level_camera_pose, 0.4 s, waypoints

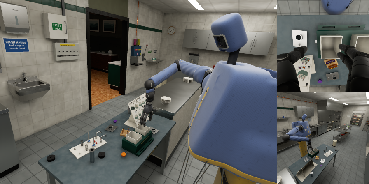R 140 732 1247, 0 100 -1, -59 -1 -80, 99, tips 0 -61 176, 15 60 178, -15 60 178. Base. Camera 921, 3 34 94, 100 -8 0
R535683562500600499441499420099t500500500i500500500m500500500 B500500500

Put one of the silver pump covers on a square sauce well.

R551686582500600500437500423100i500501500
